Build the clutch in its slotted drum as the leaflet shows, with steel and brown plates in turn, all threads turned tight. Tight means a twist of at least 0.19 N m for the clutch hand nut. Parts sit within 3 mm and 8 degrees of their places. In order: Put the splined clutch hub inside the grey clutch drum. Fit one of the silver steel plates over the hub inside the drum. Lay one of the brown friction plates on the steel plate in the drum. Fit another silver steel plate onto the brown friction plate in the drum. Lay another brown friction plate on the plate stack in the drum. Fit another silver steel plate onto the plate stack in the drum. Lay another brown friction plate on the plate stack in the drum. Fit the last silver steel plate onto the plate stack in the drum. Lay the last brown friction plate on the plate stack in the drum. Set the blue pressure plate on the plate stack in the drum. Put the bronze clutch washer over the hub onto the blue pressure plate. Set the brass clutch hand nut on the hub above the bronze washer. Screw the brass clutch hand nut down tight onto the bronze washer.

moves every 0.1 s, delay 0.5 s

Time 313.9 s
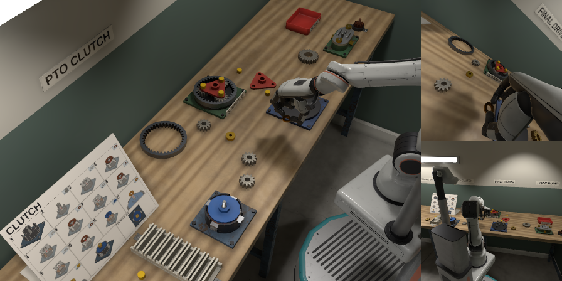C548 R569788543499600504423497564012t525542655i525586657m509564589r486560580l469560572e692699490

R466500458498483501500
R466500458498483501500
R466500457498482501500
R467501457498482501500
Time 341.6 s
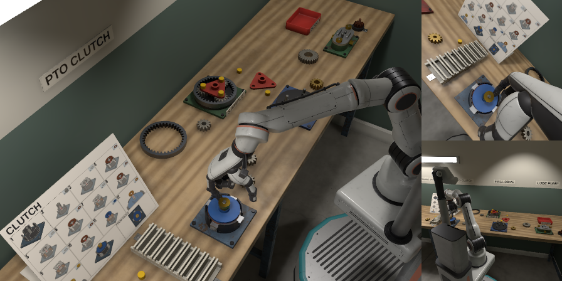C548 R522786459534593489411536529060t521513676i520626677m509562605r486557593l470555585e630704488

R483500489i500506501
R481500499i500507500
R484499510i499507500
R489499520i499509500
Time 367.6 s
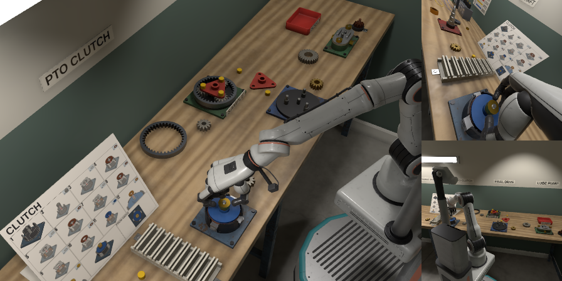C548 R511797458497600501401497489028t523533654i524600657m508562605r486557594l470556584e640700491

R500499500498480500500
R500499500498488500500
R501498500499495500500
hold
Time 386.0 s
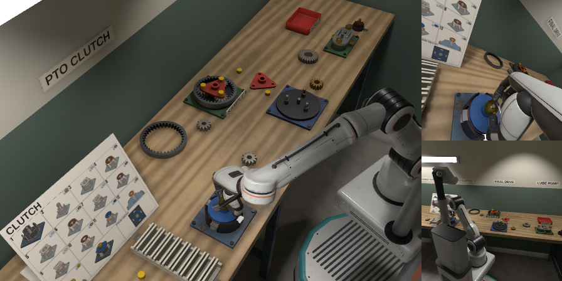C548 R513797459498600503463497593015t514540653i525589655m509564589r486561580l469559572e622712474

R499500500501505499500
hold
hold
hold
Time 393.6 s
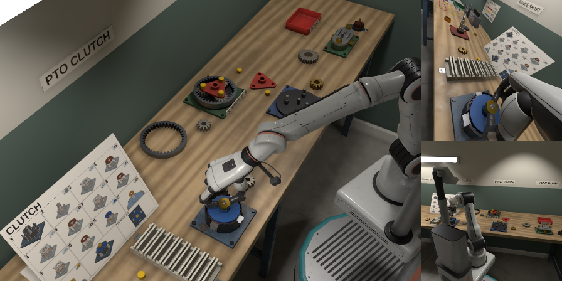C548 R511796459497600499402496481017t521539654i525590656m509563589r486560580l469560572e640700492

R501499500502518500500
R501499500501512501500
hold
R501499500501502500500
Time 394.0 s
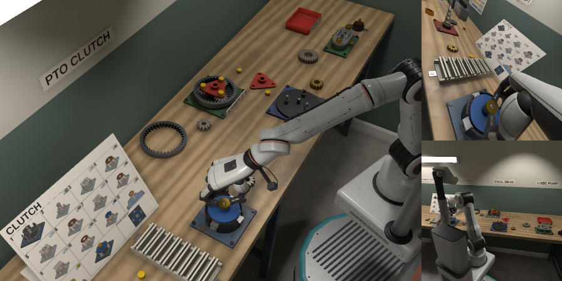C548 R511797459497600498400497500017t520539654i525590656m509564589r486560580l469560572e640700491

hold
hold
R500499498500509500500
R500499498500517500500
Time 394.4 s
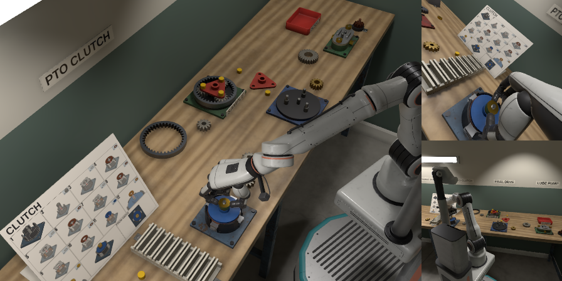C548 R511797459496600500403496523018t522539654i524591657m509564589r485561579l469560572e639701488

R500499498500520500500
R500499498500520500500
R500499499501520500500
R501499500501518499500
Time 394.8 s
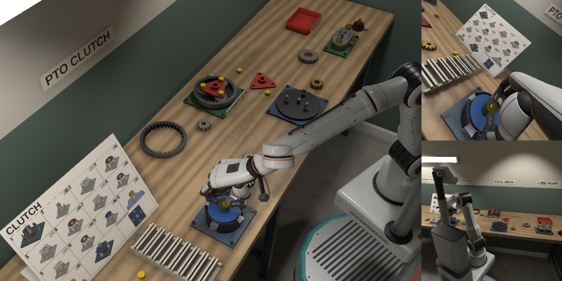C548 R512797459496600501403496524017t523539654i524591657m509564589r485561579l469560572e639701488

R501499500501512499500
hold
hold
hold
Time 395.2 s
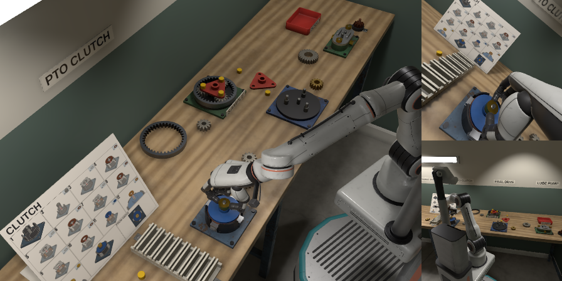C548 R512797459496600500413496549017t524539654i525590657m509564589r485561579l469560572e636702485

hold
R501499501500509500500
R501500501500517500500
R502500500500521500500
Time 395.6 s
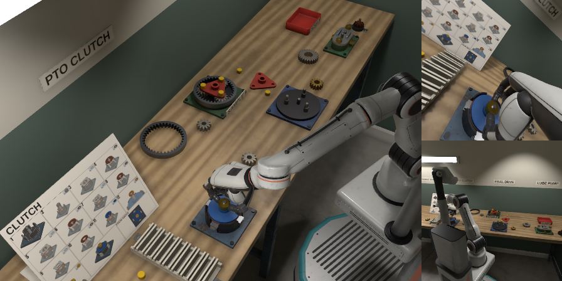C548 R512796458497600502422496563017t522539654i524591657m509564589r485561579l469560572e633704482

R501499499500521500500
R499499499500520500500
R499500499500518499500t507516495
R501500500500512499500
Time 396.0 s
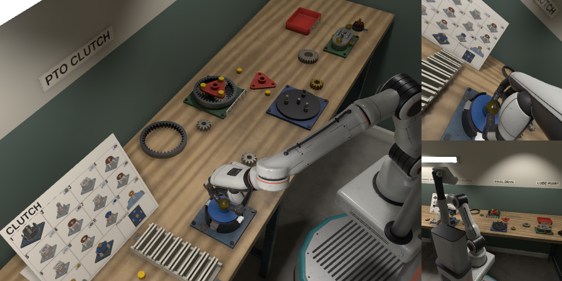C548 R512796458497600502427496568018t522538654i524591657m509564589r485561579l469560572e632705481

hold
hold
hold
hold
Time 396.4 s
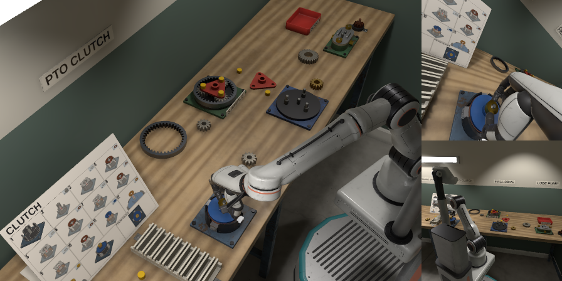C548 R512796459497600502450497587017t524539654i524590657m509564589r485561579l469560572e625709476

R501500500500509500500
R501500500500517500500
R501500500501521500500
R502500500500521500500
R500500500500520500500
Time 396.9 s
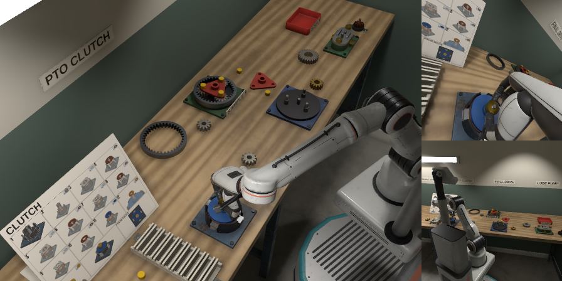C548 R512796458498600503456497590017t524539654i524591657m509564589r485561579l469560572e622712475

R499500500500518499500
R499500500500512499500
R500500501500505499500
R501500501
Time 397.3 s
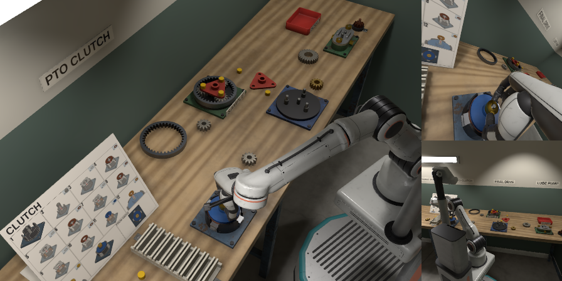C548 R512796458499600503478497597017t522539654i524591657m509564589r485561579l469560572e617716472

hold
hold
R501500500500510500500
R501500500500518500500
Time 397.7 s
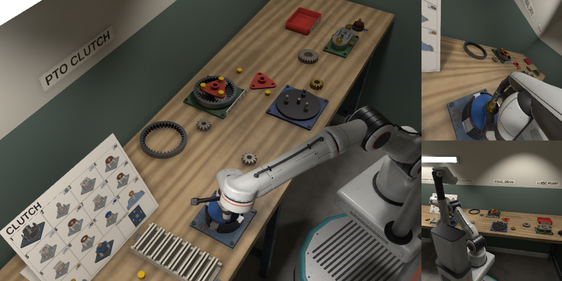C548 R512796458499600503498497600017t525539654i524591657m509564589r485561579l469560572e611723469

R501500500500521500500
R501500500500520500500
R501501500500513500500
hold
R500500502499502499500
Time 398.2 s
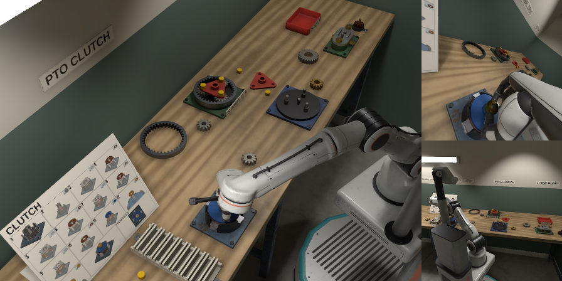C548 R512796458500600503504497600017t525539654i524591657m509564589r485561579l469560572e608726468

hold
hold
R501500501500499500500t504511497i502488495
R501500501500497500500t499504499i501496499
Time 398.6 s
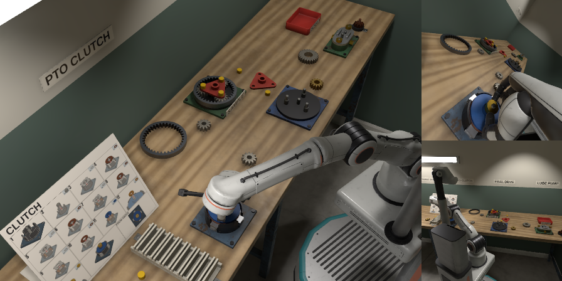C548 R512796458500600504529497596017t523540654i524592657m509564589r485561579l469560572e601736466

R501500501500495500500t497499500i500501500
R501500501501493500500t497498500i500501500
R500499502501486500500t497498500i500501500
R500499502500478500500t498498500i500502500
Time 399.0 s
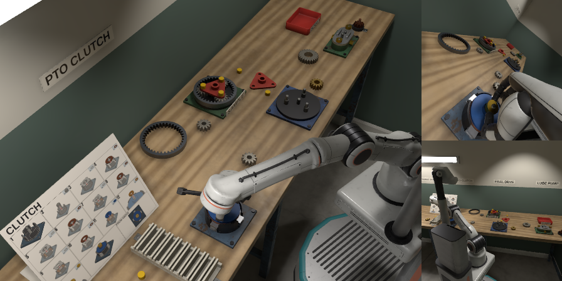C548 R512796458501600503530497595017t526540654i524591657m509564589r485561579l469560572e600737466

R501497502499472501500t499495500i499507499m500499502r500499502l500499502
R501497501500467501500t499494501i499507499m500499508l500500504
R501497500500464501500m500499508r500497508l501498505
R500498501500462501500t500499500m500500509r500498506l502497508
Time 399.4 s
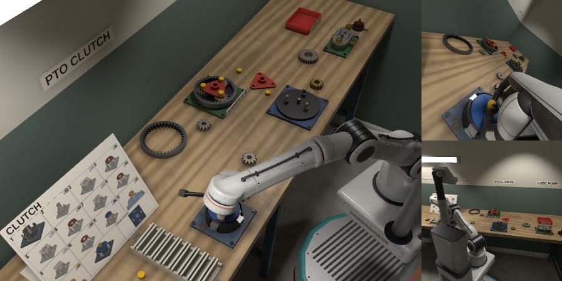C548 R512796458501600503524497597020t525538654i524593657m509564589r485561579l469560572e602734466

R500498502499459501500t501502499m500500508l501498505
R500497501499458501500m500499507r501498505l500500504
R500497501499458501500r501498504l500500502
R500498501499460502500r500499504l501500502
